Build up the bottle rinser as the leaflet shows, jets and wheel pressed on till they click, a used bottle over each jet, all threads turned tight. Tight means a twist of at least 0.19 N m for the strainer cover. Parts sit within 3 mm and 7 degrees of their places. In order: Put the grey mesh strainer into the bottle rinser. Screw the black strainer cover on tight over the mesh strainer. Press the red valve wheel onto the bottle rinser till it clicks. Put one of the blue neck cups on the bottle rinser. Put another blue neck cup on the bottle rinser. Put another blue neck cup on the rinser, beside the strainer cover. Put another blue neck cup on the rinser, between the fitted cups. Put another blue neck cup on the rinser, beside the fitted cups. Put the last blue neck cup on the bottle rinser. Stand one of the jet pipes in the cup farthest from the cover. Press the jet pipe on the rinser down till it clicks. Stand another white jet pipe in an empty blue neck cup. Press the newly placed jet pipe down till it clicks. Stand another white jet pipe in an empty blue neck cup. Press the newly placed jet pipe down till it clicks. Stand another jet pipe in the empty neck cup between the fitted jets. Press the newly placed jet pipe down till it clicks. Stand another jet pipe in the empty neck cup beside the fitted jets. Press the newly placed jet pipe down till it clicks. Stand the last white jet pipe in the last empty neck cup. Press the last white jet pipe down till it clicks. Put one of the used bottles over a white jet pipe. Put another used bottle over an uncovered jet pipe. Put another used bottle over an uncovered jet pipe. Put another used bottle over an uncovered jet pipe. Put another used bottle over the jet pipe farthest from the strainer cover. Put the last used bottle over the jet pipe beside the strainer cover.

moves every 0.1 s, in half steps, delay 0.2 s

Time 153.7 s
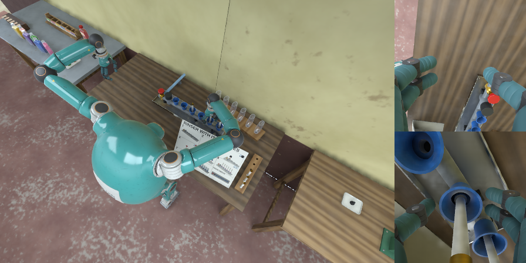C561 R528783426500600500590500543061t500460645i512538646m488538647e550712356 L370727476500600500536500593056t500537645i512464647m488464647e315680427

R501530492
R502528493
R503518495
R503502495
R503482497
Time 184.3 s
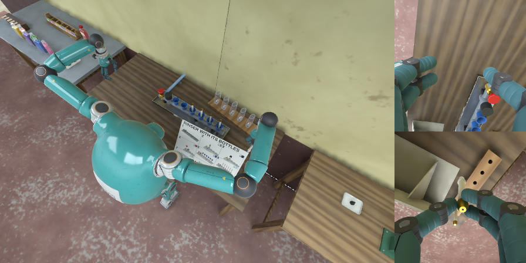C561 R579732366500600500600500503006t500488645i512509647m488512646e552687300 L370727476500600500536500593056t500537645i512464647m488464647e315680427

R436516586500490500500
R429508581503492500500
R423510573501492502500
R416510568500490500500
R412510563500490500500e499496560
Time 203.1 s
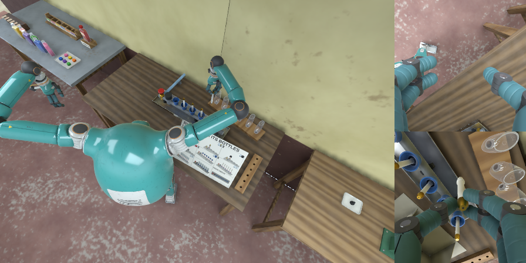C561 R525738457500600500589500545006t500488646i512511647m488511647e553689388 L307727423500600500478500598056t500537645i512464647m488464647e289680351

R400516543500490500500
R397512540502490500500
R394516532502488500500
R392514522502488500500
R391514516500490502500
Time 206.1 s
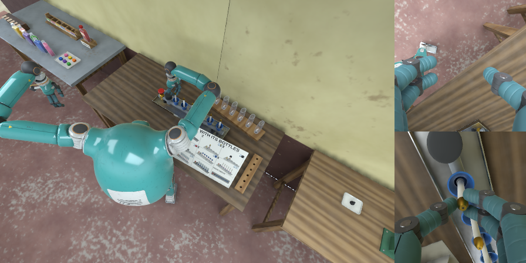C561 R466762469502600501578497562006t500488646i512511647m488511647e524700423 L307727423500600500478500598056t500537645i512464647m488464647e289680351

R500502500t500502499m500497499
R500504500t500501500m500499500
R500506500t500499500i500501500m500501500
R500506500t500497500i500503500m500502500
R502508500498500502500t500496500i500504500m500504500
R502510500498500504500t500495500i500505500m500505500
R502512502498500504500t500489500i500511500m500512500
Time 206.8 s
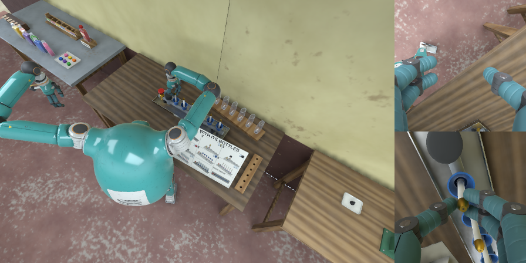C561 R466763469502600501578498562009t500487646i512513647m488512647e524701423 L307727423500600500478500598056t500537645i512464647m488464647e289680351

R500514502t500482500i500519500m500518500
R500516500t500479500i500522500m500522500
R500518500i500516500
R500518500i500508500
R500518500
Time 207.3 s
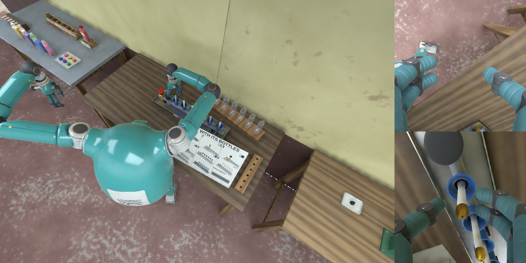C561 R466767469500600500578500562050t500466646i512533647m488532647e525703423 L307727423500600500478500598056t500537645i512464647m488464647e289680351

R502518500
R502520500
R500522502
R500522502
R500522500
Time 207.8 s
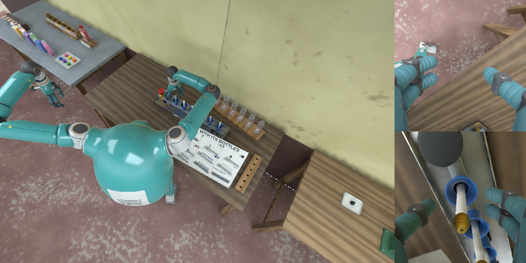C561 R467772469500600500578500562060t500461646i512538647m488538647e525706423 L307727423500600500478500598056t500537645i512464647m488464647e289680351

R502524500
R500530500e498508502
R500538500
R500540500
R502538498
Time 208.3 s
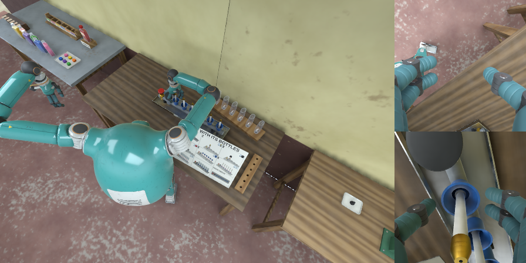C561 R467779469500600500578500562060t500461646i512538647m488538647e524709423 L307727423500600500478500598056t500537645i512464647m488464647e289681351

R502536496
R503538494
R505540493
R506536495
R506524495
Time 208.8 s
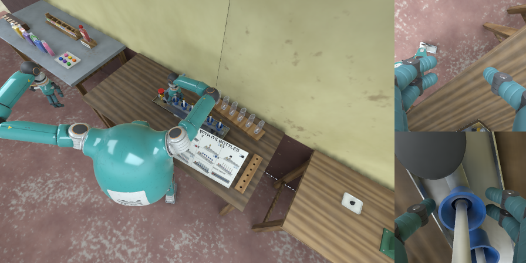C561 R466784469499600502578500562060t500461646i512538647m488538647e524711423 L307727422500600500478500598056t500537645i512464647m488464647e289680351

R506508495
R504486498
R502462500
R500452502
R498458502
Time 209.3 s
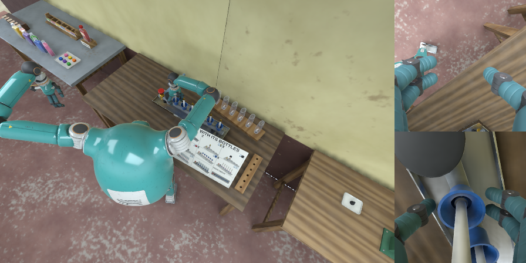C561 R467782469500600499578500562060t500461646i512538647m488538647e525710423 L307727423500600500478500598056t500537645i512464647m488464647e289681351

R500480500
hold
hold
hold
R498478500
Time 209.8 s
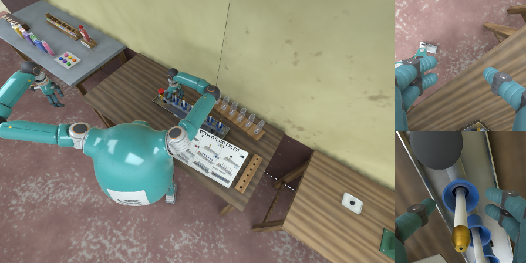C561 R467775469500600500578500562060t500461646i512538647m488538647e525707423 L307727423500600500478500598056t500537645i512464647m488464647e289681351

R500454500500502500500
R502426502500508500500
R508412501500518500500t500504500i500496500m500496500
R524418504500546500500t500505500i500495500m500495500e511454485
R541440506498576500500t500505500i500495500m500495500e516462482
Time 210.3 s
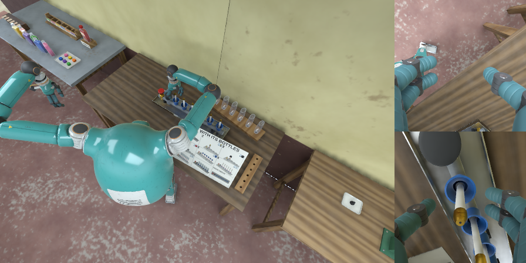C561 R467763469500600500581500559060t500461646i512538647m488538647e525700422 L307727423500600500478500598056t500537645i512464647m488464647e289681351

R549468506498590500500t500505500i500495500m500495500e522476480
R549488506500594500500t500504499i500497499m500497499
R547494508500594500500t500502500i500498500m500497500
R547502506500594500500i500499500m500498500
R547506506500594500500
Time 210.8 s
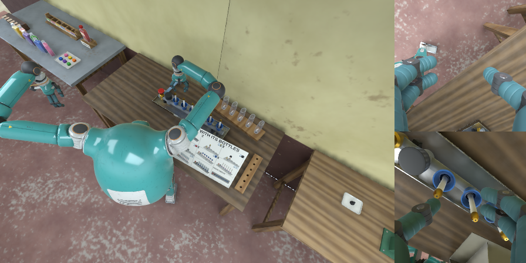C561 R478752471500600501600500490046t500468645i512531646m488532647e531694417 L307727423500600500478500598056t500537645i512464647m488464647e289680351

R547504506500594500500
R549504506500594500500
R549506506500594500500e515492485
R549506508500594500500
R547504508500594500500
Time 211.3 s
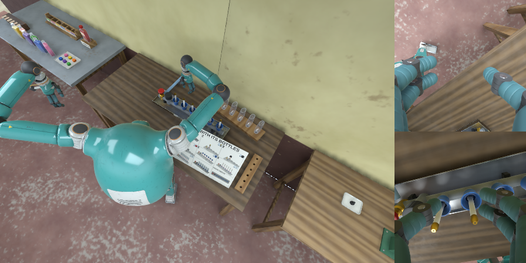C561 R491753472500600501557501418046t500468646i512531647m488530647e536693412 L307727423500600500478500598056t500537645i512464647m488464647e289680351

R549506506498594500500
R547504506500594500500
R547504506500594500500
R547504506500594500500
R547506506500594500500e509494489
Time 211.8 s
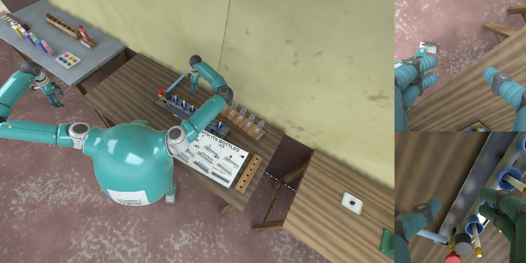C561 R504754474500600500473500404046t500468646i512531647m488530647e540693408 L307727423500600500478500598056t500537645i512464647m488464647e289680351

R549506506500594500500e507492491
R549504506500592500500
R549502508500594500500
R547504506500594500500
R547506506500594500500
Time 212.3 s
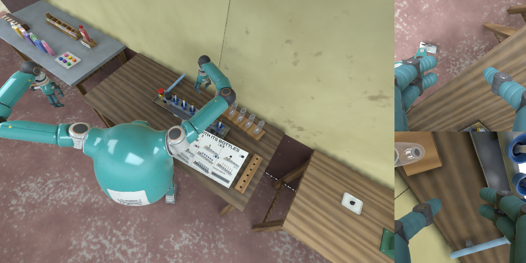C561 R516755476500600500409500458046t500468646i512531647m488530647e542692405 L307727423500600500478500598056t500537645i512464647m488464647e289680351

R549506506500594500500
R553506507500592500500
R565506508500586500500
R575506509500576498500
R569506508500550498500
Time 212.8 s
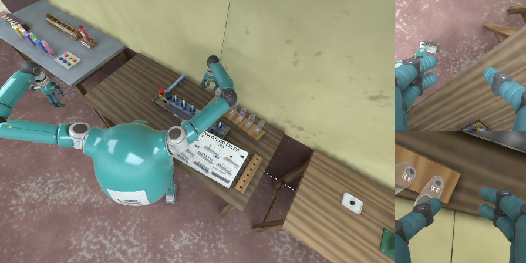C561 R530756478499600500409499542046t500468646i512531647m488530647e544693404 L307727423500600500478500598056t500537645i512464647m488464647e289680351

R553504507500522500500
R530502503500506500500
R510502501
hold
hold
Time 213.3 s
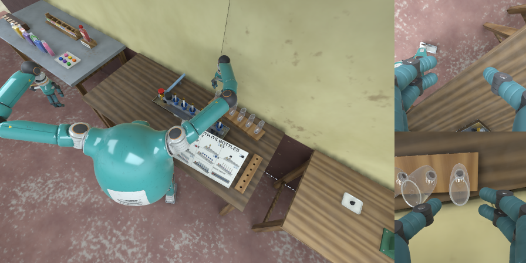C561 R544757479500600500427500568046t500468646i512531647m488530647e544695405 L307727423500600500478500598056t500537645i512464647m488464647e289680351

R498514500
R498530498
R498544496500502500500e502508500
R500546498t500505500i500496500m500495500
R500542500t500506500i500495500
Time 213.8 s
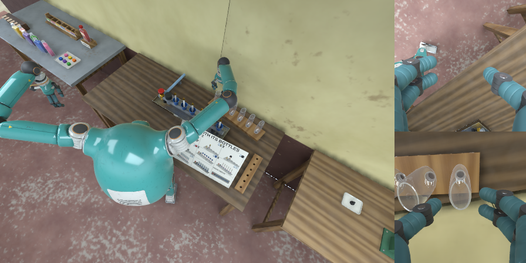C561 R543763479500600500427500568046t500468646i512531647m488530647e544696405 L307727423500600500478500598056t500537645i512464647m488464647e289680351

R500538500t500506500i500495500m500495500
R500522500t500506500i500495500m500495500
Rt500506500i500495500m500495500
Rt500506500i500495500m500495500
Rt500500499i500495500m500499500
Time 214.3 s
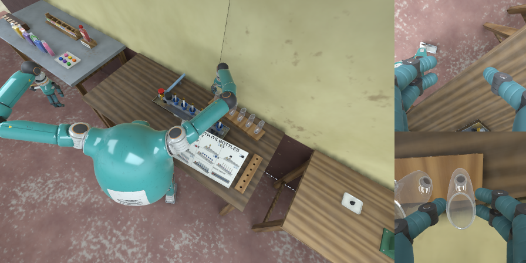C561 R543771479500600500427500569031t500476646i512524647m488524647e544699405 L307727423500600500478500598056t500537645i512464647m488464647e289680351

Rt500504498i500498499m500497499
Rt500508497i500496498m500494498
R500496500t500512497i500495498m500492498
R500482500t500510497i500494498
R496464498
R479444494500498500500
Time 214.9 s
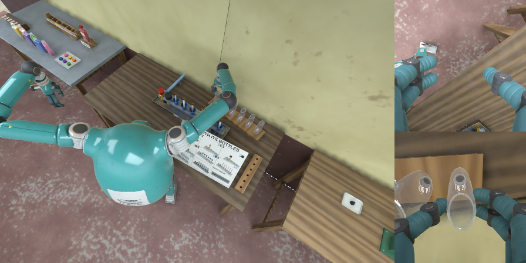C561 R543770479500600500427500569028t500478645i512523646m488523647e544698405 L307727423500600500478500598056t500537645i512464647m488464647e289680351

R459432488500492500500
R438434482500478500500
R424442477500460500500
R417444476498442500500
R417444474498432500500
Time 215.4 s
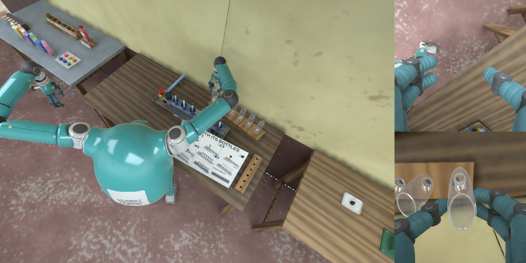C561 R533755476500600501420500560028t500478645i512523646m488523647e545691401 L307727423500600500478500598056t500537645i512464647m488464647e289680351

R417446474498426500500
R417446476500424500500
R417444476500424500500
R417444476498426500500e481472510
R417444476498426500500
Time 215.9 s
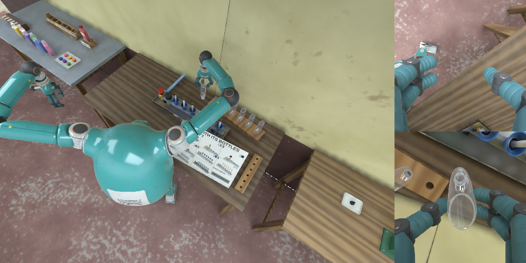C561 R511740469501600501400501498028t500478645i512523646m488523647e543685401 L307727423500600500478500598056t500537645i512464647m488464647e289680351

R417446476498426500500
R419456473498426502500
R423468475498428502500
R438488482500444500500
R457504488500460500500
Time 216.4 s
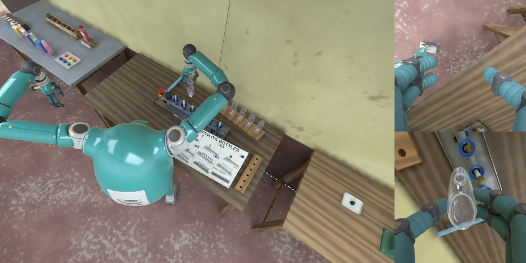C561 R489726462500600500424500435028t500478645i512523646m488523647e537680406 L307727423500600500478500598056t500537645i512464647m488464647e289680351

R477508494500480500500
R494504497
R502500500500500502500
R502500500
hold
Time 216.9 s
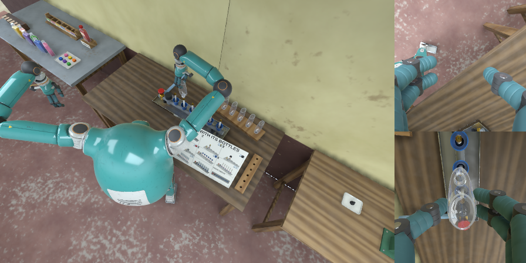C561 R481726459501600500443501418028t500478645i512523646m488523647e535680408 L307727423500600500478500598056t500537645i512464647m488464647e289680351

hold
R506504499498500502500
R512508497499500506500
R510512497499500506500
R502518498
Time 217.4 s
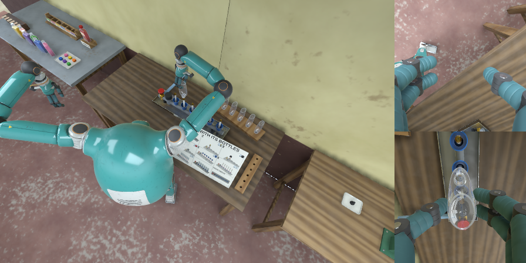C561 R483727459498600500443499418028t500478645i512523646m488523647e536681407 L307727423500600500478500598056t500537645i512464647m488464647e289680351

R498524500
R500534500
R500554500
R502572500
R500584498m500491497e506524503
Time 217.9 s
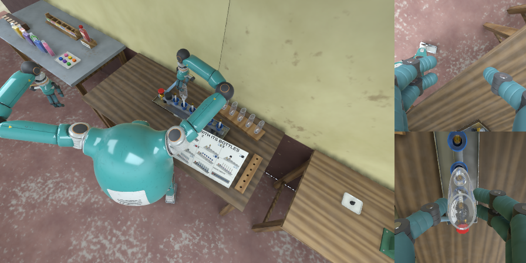C561 R483736459497600499443498418028t500478645i512523646m488523647e538684407 L307727423500600500478500598056t500537645i512464647m488464647e289680351

R500582500
R500564500
R500544498
R500522500
R500506500
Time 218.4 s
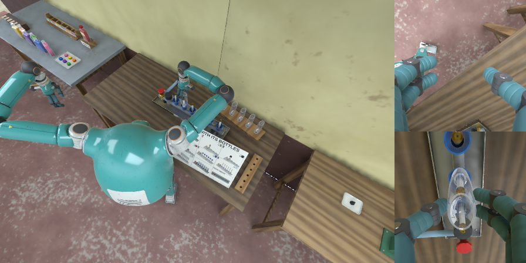C561 R483754459497600499443497418028t500478645i512523646m488523647e539690408 L307727423500600500478500598056t500537645i512464647m488464647e289680351

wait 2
Rt500506498i500496499m500494498
Rt500502500i500499500m500498500
Rt500499500i500501500m500501500
Rt500498500i500502500m500502500
Ri500502500m500502500
Rt500499500
R500498500t500497500i500504500m500503500
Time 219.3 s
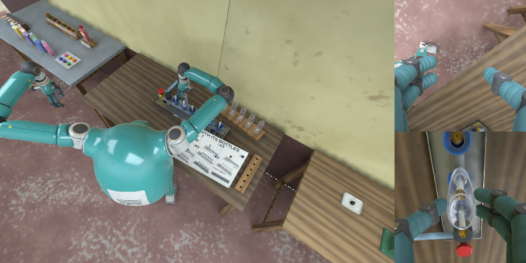C561 R483755459497600499443498418032t500476646i512525646m488525647e539691408 L307727423500600500478500598056t500537645i512464647m488464647e289680351

R500480500t500493500i500505500m500506500
R502456502500498500500m500505500
R506430501500494500500i500503500
R520418502500488500500
R555440507502466500500
R591478510502446498500
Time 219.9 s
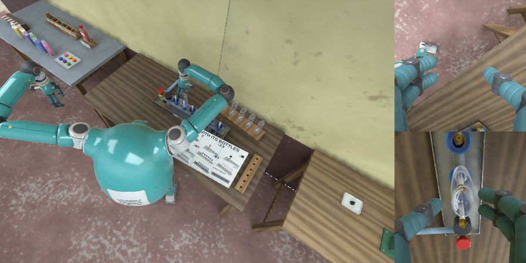C561 R484744459497600499446498416044t500469646i512530646m488530647e540686406 L307727423500600500478500598056t500537645i512464647m488464647e289680351

R609508510502436498500
R609522510502434498500
R607526510502432498500e527510465
R607528510502432498500e523508468
R607528510502434498500
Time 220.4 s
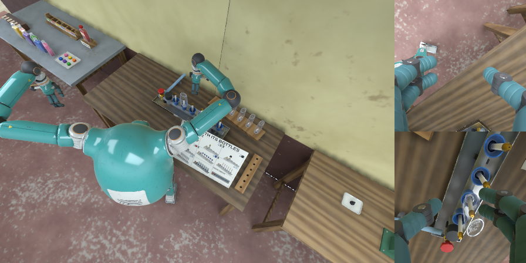C561 R509741461498600500494499400045t500469646i512530646m488531647e548689396 L307727423500600500478500598056t500537645i512464647m488464647e289680351

R607530510502434498500
R608528512502434498500
R607528510500434498500
R605528510500444496500
R597528509502456498500
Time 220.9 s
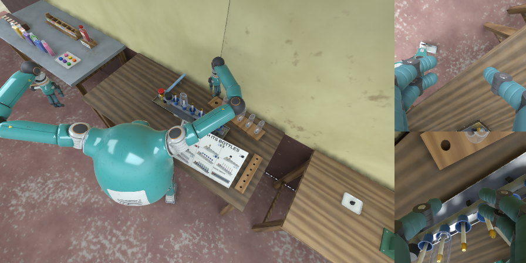C561 R538749464499600500552500414045t500469646i512530646m488531647e552693391 L307727423500600500478500598056t500537645i512464647m488464647e289680351

R571532505502472498500
R545532504500488498500
R518520502
R504508502
hold
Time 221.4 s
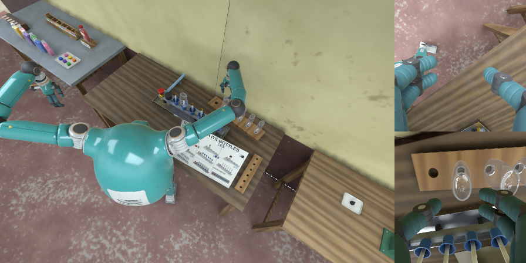C561 R557757466500600499573500432045t500469646i512530646m488531647e553697392 L307727423500600500478500598056t500537645i512464647m488464647e289680351

hold
R500514502
R500530502502500500500
R500544502
R500548502t500504500i500496500m500495500
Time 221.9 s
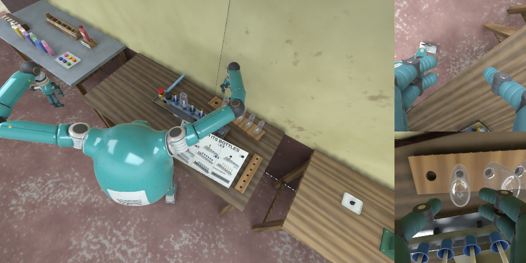C561 R557760466500600500573500432045t500469646i512530646m488531647e553698392 L307727423500600500478500598056t500537645i512464647m488464647e289680351

R498544500t500505500i500495500m500494500
R500536500t500505500e498506504
R500520500t500505500i500495500m500494500
Rt500505500i500495500m500494500
Rt500505500m500494500
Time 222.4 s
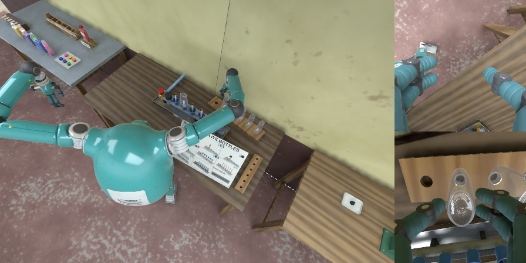C561 R557770467500600500573500432034t500474646i512525646m488524647e553700393 L307727423500600500478500598056t500537645i512464647m488464647e289680351

Rt500501500i500495500m500499500
Rt500502499i500499500m500497499
Rt500506498i500497499m500495498
R500498500t500508498i500497499m500494498
R498480500
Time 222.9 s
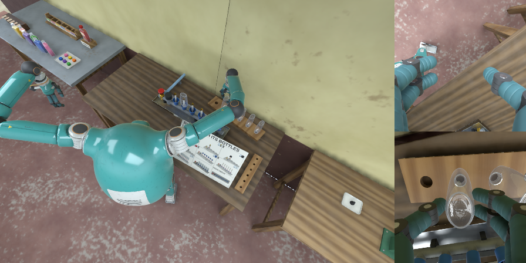C561 R557770467500600500573500432029t500476646i512522647m488522647e553700393 L307727423500600500478500598056t500537645i512464647m488464647e289680351

R494458499500502500500t500507498
R471436493500506500500i500496499
R448426485500516500500
R428426479500534502500
R415434474500552502500
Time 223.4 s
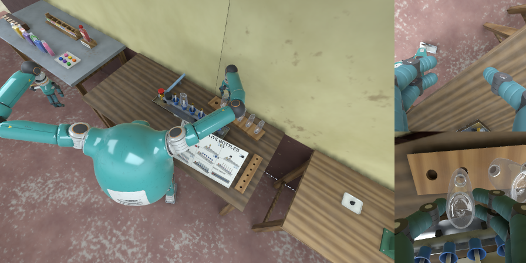C561 R551758465501600501569500428028t500477646i512522647m488522647e553695390 L307727423500600500478500598056t500537645i512464647m488464647e289680351

R409438472500564500500t500507498m500493498
R409438472498568500500t500508497i500495498
R409436474498568502500t500509497i500494498m500492498
R409436474500570502500
R409438472500570502500e487474511
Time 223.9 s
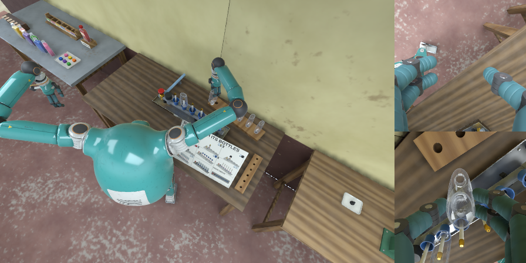C561 R528741458501600500521500402028t500477645i512522646m488522647e553689387 L307727423500600500478500598056t500537645i512464647m488464647e289680351

R409438472500570502500e483472516
R411444472498570502500e480472520
R413452474498566502500
R430480478498554502500
R450504485498540500500
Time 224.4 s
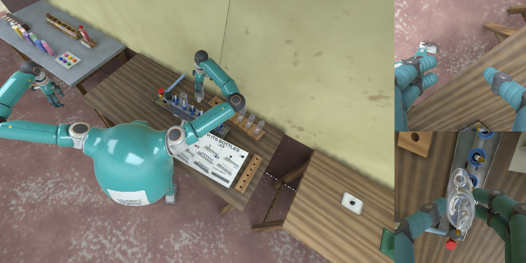C561 R504725450500600501459501409028t500477645i512522646m488522647e548681391 L307727423500600500478500598056t500537645i512464647m488464647e289680351

R475508492500522500500t500507498i500495499m500493498
Rt500506498i500496499m500494498
hold
hold
R504504502498498502500
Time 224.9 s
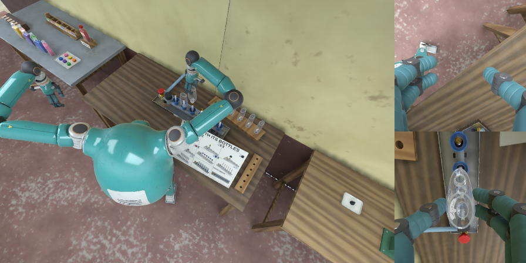C561 R497726448500600500443501418028t500477645i512522646m488522647e547681394 L307727423500600500478500598056t500537645i512464647m488464647e289680351

R508510503496498504500
R506514503496498502500
R502518502
R500524500
R500534498
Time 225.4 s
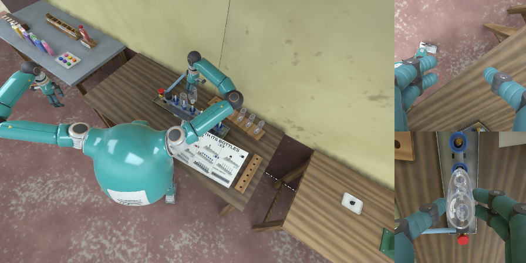C561 R498729448499600498444498417028t500477645i512522646m488522647e547682394 L307727423500600500478500598056t500537645i512464647m488464647e289680351

R500554498
R500574500
R500582500
R500580500
R500564498e504514502
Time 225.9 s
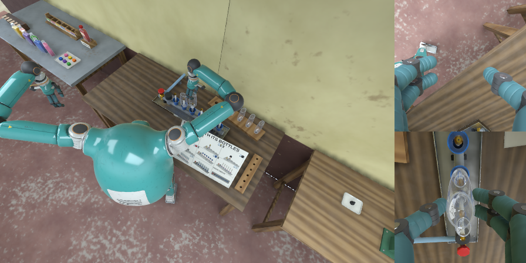C561 R498744448499600498444498417028t500477645i512522646m488522647e549687394 L307727423500600500478500598056t500537645i512464647m488464647e289680351

R500544498
R500522500
hold
hold
hold
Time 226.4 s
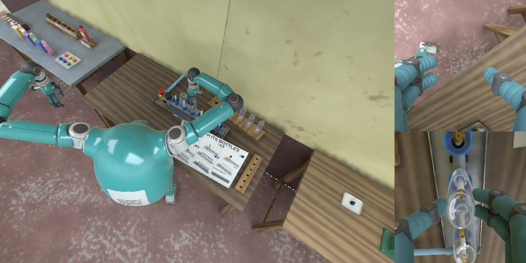C561 R498754448499600498444498417028t500477645i512522646m488522647e550690394 L307727423500600500478500598056t500537645i512464647m488464647e289681351

hold
Rt500503499i500498499m500497499
Rt500500501i500499500m500499500
Rt500499500i500502500m500502500
Rt500498500i500503500m500503500
Rm500502500
hold
R500488500t500494500i500506500m500506500
R500470500
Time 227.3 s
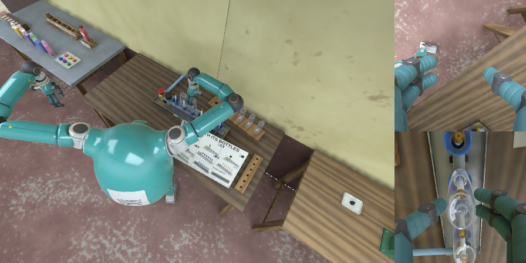C561 R498755448499600498444498417033t500474645i512525646m488525647e550690394 L307727423500600500478500598056t500537645i512464647m488464647e289681351

R504444502500498500500
R512420503500494500500
R537428505502478500500
R573460505502456500500
R601494507500442500500
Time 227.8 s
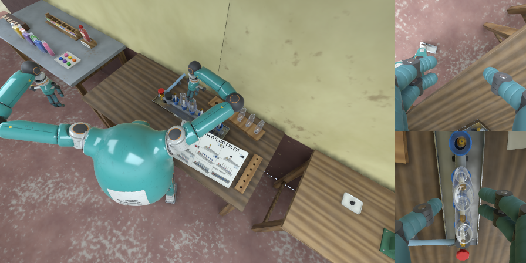C561 R502740449499600499450499413045t500469646i512530646m488530647e550686392 L307727423500600500478500598056t500537645i512464647m488464647e289681351

R609516508500438500500
R607526508502436500500
R605528508502436500500
R605528508502436500500e512504475
R605530508502436498500e506502481
